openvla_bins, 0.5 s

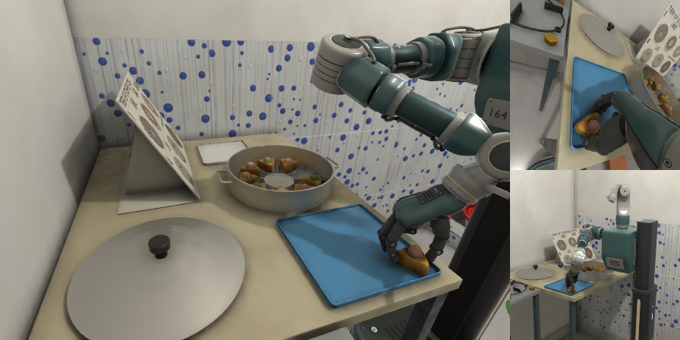R 292 156 522, 7 90 43, -98 -2 21, 46, tips 15 16 124, 24 77 125, 6 77 125, -10 40 65, -21 39 59. Base. Camera 1194, 3 -89 -45

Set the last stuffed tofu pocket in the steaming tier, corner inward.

118 97 126 128 121 124 79 129 130 128 128 126 128 128 126 128 128 128 126 128 128 126 128 128 128
